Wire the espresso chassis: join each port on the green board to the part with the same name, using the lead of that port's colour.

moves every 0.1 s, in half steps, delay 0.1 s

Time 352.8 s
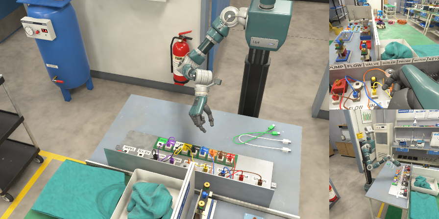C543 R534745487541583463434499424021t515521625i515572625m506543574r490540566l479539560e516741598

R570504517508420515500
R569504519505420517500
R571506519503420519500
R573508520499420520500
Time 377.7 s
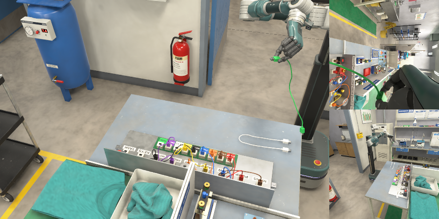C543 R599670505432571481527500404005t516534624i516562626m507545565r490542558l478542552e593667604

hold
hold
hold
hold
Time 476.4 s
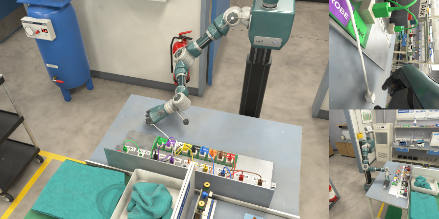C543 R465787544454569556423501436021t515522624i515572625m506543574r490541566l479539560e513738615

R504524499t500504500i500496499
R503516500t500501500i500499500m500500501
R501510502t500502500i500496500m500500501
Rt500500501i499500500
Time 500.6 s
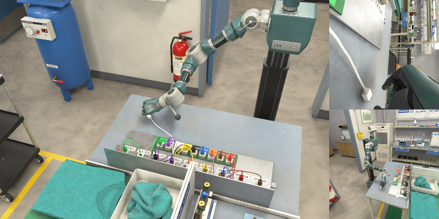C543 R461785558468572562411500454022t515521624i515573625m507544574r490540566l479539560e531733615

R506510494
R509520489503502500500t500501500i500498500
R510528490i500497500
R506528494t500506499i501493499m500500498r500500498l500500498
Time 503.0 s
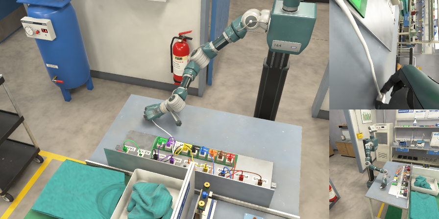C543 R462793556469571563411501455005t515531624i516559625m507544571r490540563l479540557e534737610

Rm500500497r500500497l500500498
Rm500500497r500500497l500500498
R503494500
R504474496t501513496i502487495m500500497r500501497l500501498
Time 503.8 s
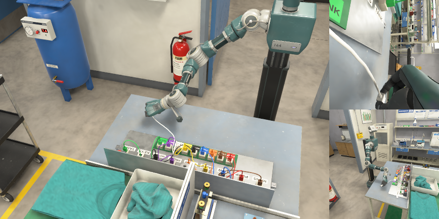C543 R464778551470574561410500456005t515531624i516559625m507544564r490541557l478541551e530733610

R531378440479506490500
R533382436473508487500r500502499
R534384432469510485500
R537390429464512485500
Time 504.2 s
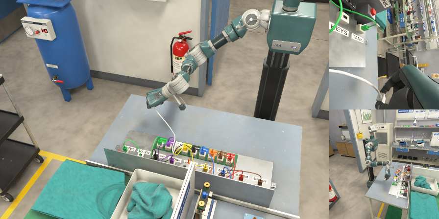C543 R470754537479585548408500460006t515531624i516559625m507545563r490543556l478541551e528729601

R537392426459512483500
R537396423457514483500
R537400420454514483500e506474428
R537406417449516485500
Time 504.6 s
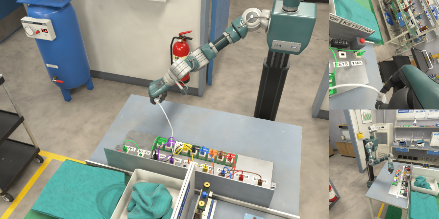C543 R477736522492596525405500468006t515531624i516559625m507545563r490543556l478541551e529726590

R537410415444518484500
R536420410440522486500
R533432407435524487500
R525456416441524490500
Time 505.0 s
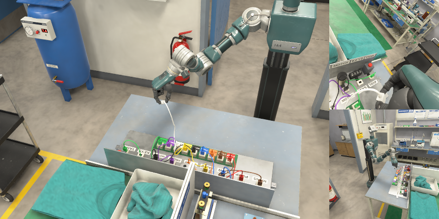C543 R484719502503599486402500482006t515531624i516559625m507545563r490543556l478541551e533722576

R514482431451524495500
R503508453465520498500
R494528470476516501500
R475562485482518501500
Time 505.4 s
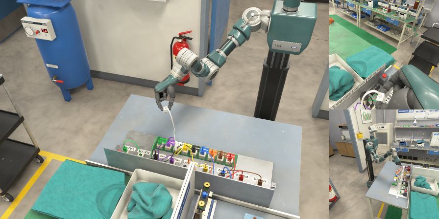C543 R486717488502589455400501497006t515531624i516559625m507545563r490543556l478541551e539726568

R459596495482524501500t502514496i502487496
R448616506484524501500e516548534
R443618513487522501500e512538533
R437616515489522503500e511528526
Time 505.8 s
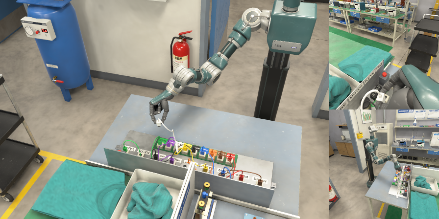C543 R477736487494584446401500512006t515532624i516559625m507545563r490543556l478541551e544734572

R436616514489522503500
R432614507487522504500
R431610503487524504500
R441596496490520504500
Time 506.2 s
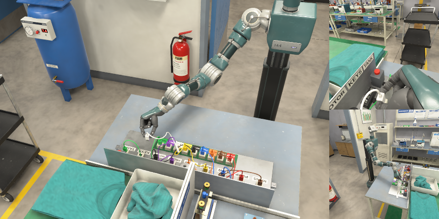C543 R462760488484579441404501527005t515532624i516559625m507545563r490543556l478541551e546739575

R458580493493512504500
R478558494497506503500
R492538497
R499518499i503485495
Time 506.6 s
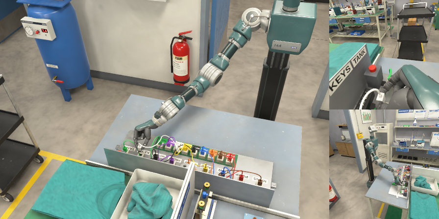C543 R454776487478576439406500534005t515532624i516559625m507545563r490543556l478541551e546735570

hold
hold
hold
hold
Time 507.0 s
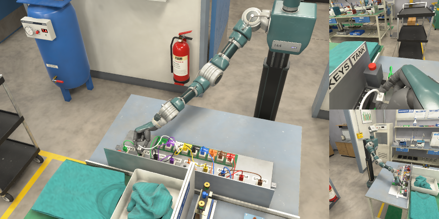C543 R454777487478576439406500534005t515532624i517559626m507545563r490543556l478541551e545733568

hold
R504496504
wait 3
R503502503497506497500
R503508506494512494500
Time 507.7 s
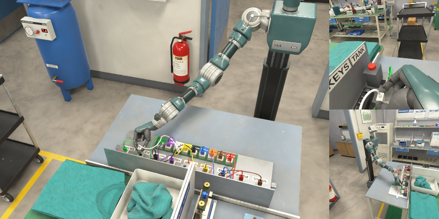C543 R454777487478576439406500535005t515532624i517559626m507545563r490543556l478541551e545734569

R504512504494510494500
R504510504
R503508503500502500500
R503510503
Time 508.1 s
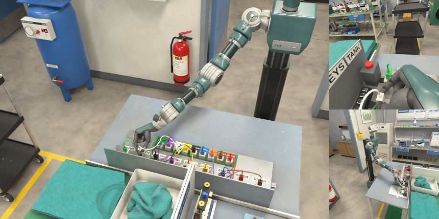C543 R454780488477575438408504540005t515532624i517559626m507545563r490543556l478541551e546733567

R504510502
R506510503
hold
R504506504
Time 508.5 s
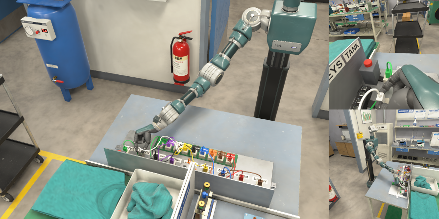C543 R454782488476575439409504540005t515532624i517559626m507545563r490543556l478541551e546732567

hold
hold
R506512503t502524491i503475489r500500501
R506518503501500501500t504536483i506465480m500500501
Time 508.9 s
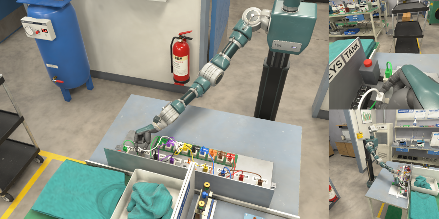C543 R453782488476575438409504540005t516532624i517559626m507545563r490543556l478541551e546732567

R506522503503500503500t504537482i506464479
R507526504503500503500i506464479m499500500
R508526506503500503500m500500499r500500499
R508530506504500502500t504537482i507463479
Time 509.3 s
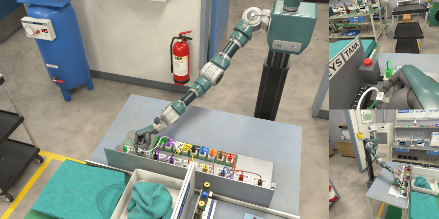C543 R453783488474574438408502540004t516533624i517559625m507545564r490543557l478541551e546731566

R508534506
R510536504504500499500
R510538504506500500500
R508540506
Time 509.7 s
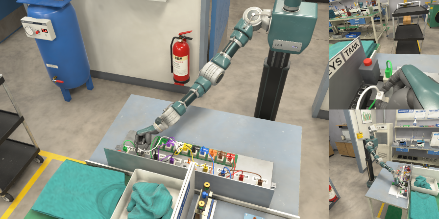C543 R453784488473574438408500540004t518533623i517559626m507545563r490543556l478541551e546731565

hold
R510538507
hold
hold
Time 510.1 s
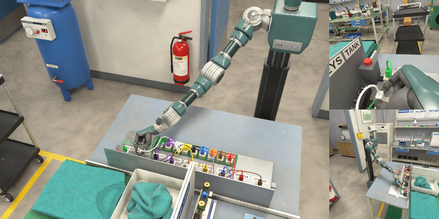C543 R453784488472574438408498539004t519533623i517559626m507545563r490543556l478541551e546731565

R510536507506502497500
R513538507506502500500
R513538507507502502500
R513538507508502503500
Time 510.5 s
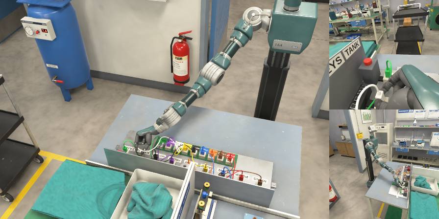C543 R454784488471573438408497539003t520534623i517559626m507545563r490543556l478541551e546732566

R511538509510502502500
R512538510508502500500
R511536509507502499500
R511536509
